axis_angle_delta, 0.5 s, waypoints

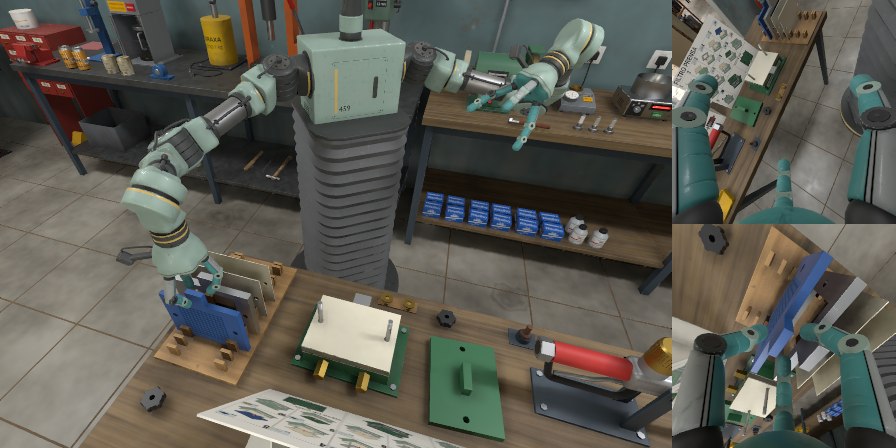R 532 -513 185, 0 0 -100, -81 59 0, 41, tips 0 -28 147, 25 14 147, -24 14 147. L 434 218 403, 14 -78 -61, -98 -18 0, 142, tips 0 82 147, 71 -41 147, -71 -41 147. Base. Camera 1038 -381 747, -72 24 -66, 32 95 0

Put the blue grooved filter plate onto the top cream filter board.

right position: 0.1 0.1 -4.4; rotation: 0.14 -0.97 0.18 0.2; gripper: 2.1; thumb: 0.0 1.0 0.0; index: -0.9 -0.5 0.0; middle: 0.9 -0.5 0.0
left position: 0.0 0.0 0.0; rotation: -0.99 0.03 -0.10 0.1
base: 0.0 0.0 0.0
